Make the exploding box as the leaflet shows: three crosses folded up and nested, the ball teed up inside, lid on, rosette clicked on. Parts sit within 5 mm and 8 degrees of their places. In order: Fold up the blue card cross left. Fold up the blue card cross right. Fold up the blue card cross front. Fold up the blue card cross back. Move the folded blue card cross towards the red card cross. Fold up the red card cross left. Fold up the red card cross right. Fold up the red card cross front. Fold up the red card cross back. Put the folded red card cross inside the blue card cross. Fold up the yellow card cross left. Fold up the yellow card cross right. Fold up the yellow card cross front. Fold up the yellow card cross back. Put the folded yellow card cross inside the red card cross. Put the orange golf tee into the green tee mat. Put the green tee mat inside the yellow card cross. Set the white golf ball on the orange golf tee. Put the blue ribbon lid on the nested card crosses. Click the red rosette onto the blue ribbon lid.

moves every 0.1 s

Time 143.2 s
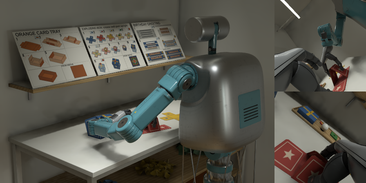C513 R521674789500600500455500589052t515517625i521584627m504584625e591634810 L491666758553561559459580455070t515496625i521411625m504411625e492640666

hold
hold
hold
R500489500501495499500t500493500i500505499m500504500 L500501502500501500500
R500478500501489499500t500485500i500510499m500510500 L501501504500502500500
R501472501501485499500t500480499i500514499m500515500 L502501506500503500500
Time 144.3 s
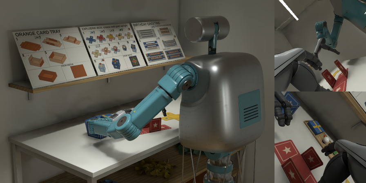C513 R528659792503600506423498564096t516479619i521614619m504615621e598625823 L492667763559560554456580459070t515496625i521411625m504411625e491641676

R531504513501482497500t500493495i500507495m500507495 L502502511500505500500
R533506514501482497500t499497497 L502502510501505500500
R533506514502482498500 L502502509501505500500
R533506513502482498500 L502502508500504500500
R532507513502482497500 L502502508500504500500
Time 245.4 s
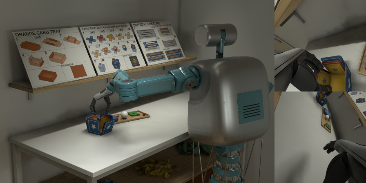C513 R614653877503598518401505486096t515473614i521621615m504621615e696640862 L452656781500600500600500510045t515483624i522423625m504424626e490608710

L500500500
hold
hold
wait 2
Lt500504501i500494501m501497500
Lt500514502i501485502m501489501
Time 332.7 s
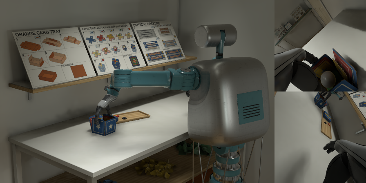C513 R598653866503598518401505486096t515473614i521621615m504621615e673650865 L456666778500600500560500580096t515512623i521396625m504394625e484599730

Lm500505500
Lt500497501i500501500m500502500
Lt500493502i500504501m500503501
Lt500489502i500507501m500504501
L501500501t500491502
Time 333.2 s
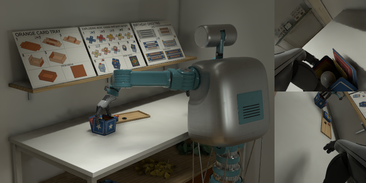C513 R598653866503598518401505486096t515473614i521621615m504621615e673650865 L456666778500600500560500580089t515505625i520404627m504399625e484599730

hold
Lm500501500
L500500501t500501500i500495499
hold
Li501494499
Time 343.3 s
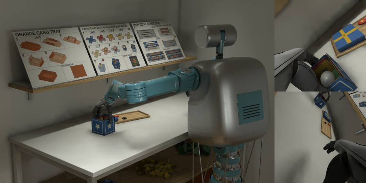C513 R598653866503598518401505486096t515473614i521621615m504621615e673651865 L456666779500600500580500440080t515499626i521404627m504404625e499607695

Lt500502500i500497500m500497500
Lt500507500i500494499m500493500
Lt500513497i500489496m500488499
Lt500516494i500486493m500486496
Lt500514495i500490495
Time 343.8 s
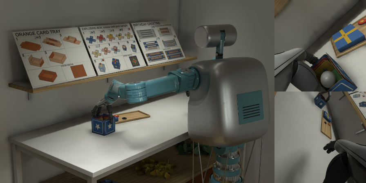C513 R598653866503598518401505486096t515473614i521621615m504621615e673651865 L456666778500600500580500440096t515511623i521394624m504392624e499607695

Lt500508496i500493496
Li500496497
Li500496497
hold
Li500496497
Li501496497
Li501496497
Li501496497
Li500496497
Li500496497
Li500496497
Li500496497
Li500496497
Li500496497
Li500496497
Lt500502499i500495496m500499499
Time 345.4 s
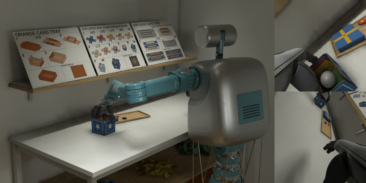C513 R598653866503598518401505486096t515473614i521621615m504621615e673651865 L456666778500600500580500440096t515519619i521391623m504387622e499607695

Lt500504499i501491495m500497498
Lt500503498i500495496
Lt500502499
hold
hold
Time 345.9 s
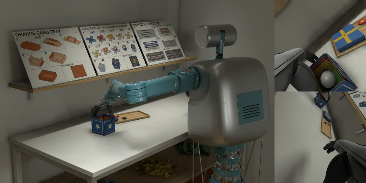C513 R598653866503598518401505486096t515473614i521621615m504621615e673651865 L456666778500600500580500440096t515522618i521384618m504384620e499607695

hold
L500497500
L500494500
L500488500
L500484500
L500481500
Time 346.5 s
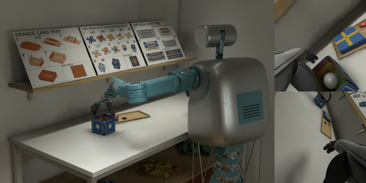C513 R598653866503598518401505486096t515473614i521621615m504621615e673651865 L456661778500600500580500440096t515522618i521384618m504384620e500607695

L500481500
L500488500
hold
hold
L500500510500501499500t500497501i500503502m500503502
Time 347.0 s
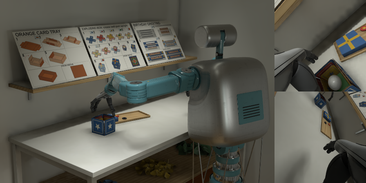C513 R598653866503598518401505486096t515473614i521621615m504621615e673651865 L456656778500600500580500440096t515522618i521384618m504384620e500607694

L500500521500503499500t500496501i500503501m500502500
L500500532500505500500t500484505i500510504m500506501
L500500539500507500500t500498502i500501501m500500501
L501500544500508500500t500490504i500507503m500504502
L501500547500508500500t501477504i500516504m500509502
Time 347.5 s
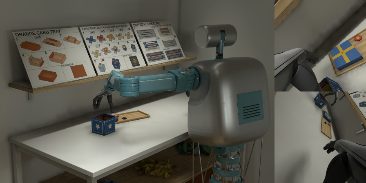C513 R598653866503598518401505486096t515473614i521621615m504621615e673651865 L456656796501600500574499432096t515514621i521390621m504388622e491602708

L501500548500507500500t500503499i500499500m500499500e482486541
L500500548501508501500t500512496i501492498m500496500e485486543
L500505544501508501500
L501513537500508500500m500499500
L501521523500507500500i500499499
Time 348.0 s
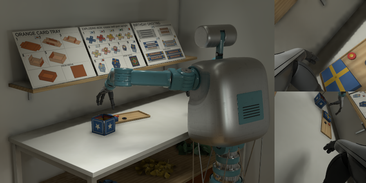C513 R598653866503598518401505486096t515473614i521621615m504621615e673651865 L457658818501600499564499423096t515517620i521389621m504387622e484597730

L500526509501506500500
L499524502501505500500
L500519500501504501500
L500510500
L500503499500500500500
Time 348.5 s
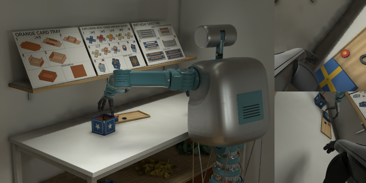C513 R598653866503598518401505486096t515473614i521621615m504621615e673651865 L457669823500600500556500417096t515518620i521388621m504388622e483600733

hold
L500500500
L500502500
L500509500
L501516499
L501517500
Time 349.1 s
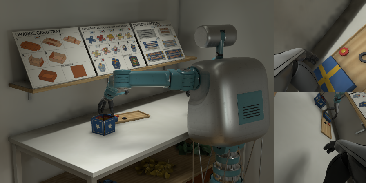C513 R598653866503598518401505486096t515473614i521621615m504621615e673651865 L457673822500600500557500418096t515518620i521388621m504388622e483601734

L500514500
L500508500
L500503499
hold
hold
Lt500498501i500502501m500503501
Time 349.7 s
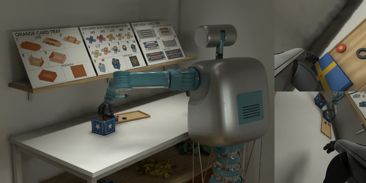C513 R598653866503598518401505486096t515473614i521621615m504621615e673651865 L457677822500600500557500418096t515518620i521388621m504388622e483603735

Lt500493504i500507504m500509503
Lt500490505i500510505m500512503
Lt500489504i500512504m500511502
Lt501497501i500504501m500498500
Lt500495501m500497500
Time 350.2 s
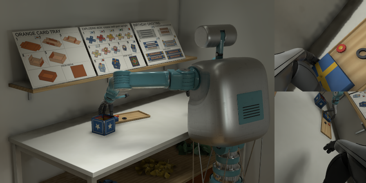C513 R598653866503598518401505486096t515473614i521621615m504621615e673651865 L457677822500600500557500418096t515511623i521397625m504397625e483603735

Lt500491503i500502501m500499501
Lt500490503i499505502m500502501
L500498500t500490503i499509503m500505501
L500490500500499501500i499510503m500504500
L500480500500497502500e501490495
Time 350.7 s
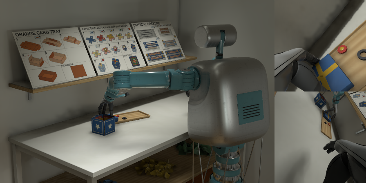C513 R598653866503598518401505486096t515473614i521621615m504621615e673651865 L457674822500600500558500418096t515509624i521397625m504398626e483602734

L500465501500495503500i500508502
L501455498500494504500i500507502m500501500
L502456487500492504500
L502462474500491505500t500489502m500503500
L503476460500491505500t499493501i500502500m500507500
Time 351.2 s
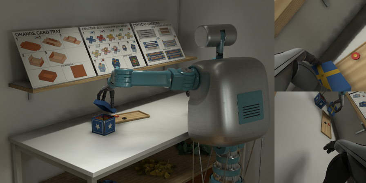C513 R598653866503598518401505486096t515473614i521621615m504621615e673651865 L457654817492600500567505426090t515504625i521404627m504395625e484597726

L504490450500492505500t499495501m501509501
L503497447499492504500t499494501
L503498448499492504500
L504498453500493503500
L503499460500495503500
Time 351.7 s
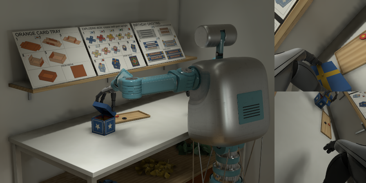C513 R598653866503598518401505486096t515473614i521621615m504621615e673651865 L459651788484599499577512438089t515505625i521405627m504396625e494604702

L502499469499496502500e519512477
L502500477499496501500e514511483
L501500488
L500500496
hold
L500500500
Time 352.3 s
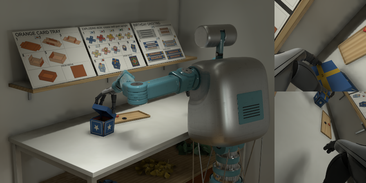C513 R598653866503598518401505486096t515473614i521621615m504621615e673651865 L459650779482598498580513441089t515505625i521405627m504396625e501608694

hold
hold
L501499502
L502497503
L502495503
L502494503
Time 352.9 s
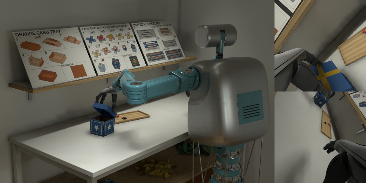C513 R598653866503598518401505486096t515473614i521621615m504621615e673651865 L460649780482598497580513441089t515505625i521405627m504396625e500608694

L503493504
L503492504
L503492504
L503493504
L502494504
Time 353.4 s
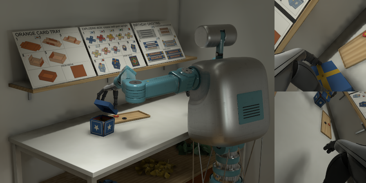C513 R598653866503598518401505486096t515473614i521621615m504621615e673651865 L462645782482598497579513441089t515505625i521405627m504396625e499607696

hold
hold
hold
L507501504504502497500
L514501508508505493500i499502500
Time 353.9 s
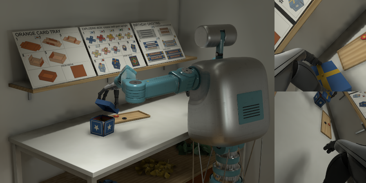C513 R598653866503598518401505486096t515473614i521621615m504621615e673651865 L464645784485599502579513440089t515505625i521405627m504396625e499607696

L517502509511506490500
L518502510513506489500
L519502511513506488500
L519502511513507488500e509509492
L519503511513507488500
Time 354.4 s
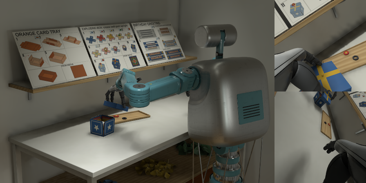C513 R598653866503598518401505486096t515473614i521621615m504621615e673651865 L475646791508597525573511433089t515505625i521406627m504396625e503610691

L518503510513507489500m500509500
L519505510512507489500
L518507511512506489500
L516514510511505489500
L513521508510504491500
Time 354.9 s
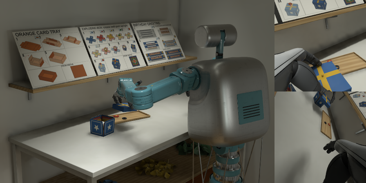C513 R598653866503598518401505486096t515473614i521621615m504621615e673651865 L485651797530585542568512427089t515506625i520407627m504397625e506612688

L508527505506503495500e501505500
L504529502e498502502
L501530501501500499500e494493504
L500531500e491488506
L500529500500500500500e489488509
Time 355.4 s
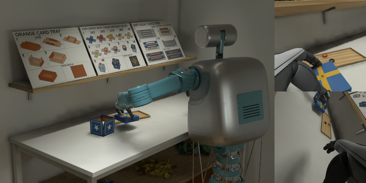C513 R598653866503598518401505486096t515473614i521621615m504621615e673651865 L487666798534582545567512427089t515506625i520407627m504397625e504610690

L500527500
L500521500
L500515499
L500508499
hold
